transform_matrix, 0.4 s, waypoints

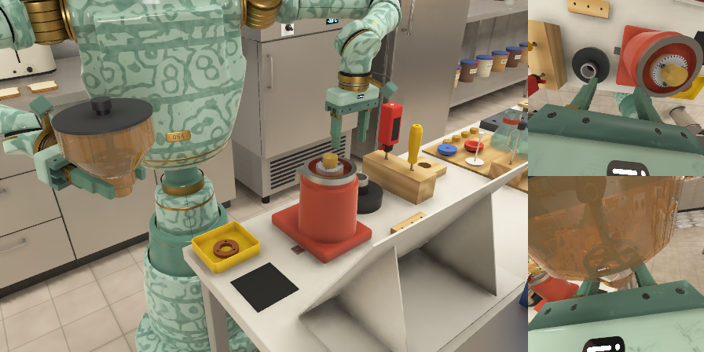R 517 -104 1080, 69 70 -18, 71 -70 0, 52. L 317 367 990, 0 -2 -100, 25 -97 2, 64. Base. Camera 1086 -38 1374, -85 22 -49, 27 96 -3
right matrix: 0.124 0.710 0.693 0.517 0.131 -0.704 0.698 -0.104 0.984 0.004 -0.180 1.080; gripper: 0.052
left matrix: 0.968 0.249 0.004 0.317 0.249 -0.968 -0.018 0.367 0.000 0.019 -1.000 0.990; gripper: 0.064
base: 0.000 0.000 0.000

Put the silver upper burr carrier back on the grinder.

right matrix: 0.123 0.710 0.693 0.517 0.131 -0.704 0.698 -0.104 0.984 0.005 -0.180 1.080; gripper: 0.041
left matrix: 0.636 0.771 0.019 0.279 0.772 -0.636 -0.016 0.411 -0.001 0.025 -1.000 0.916
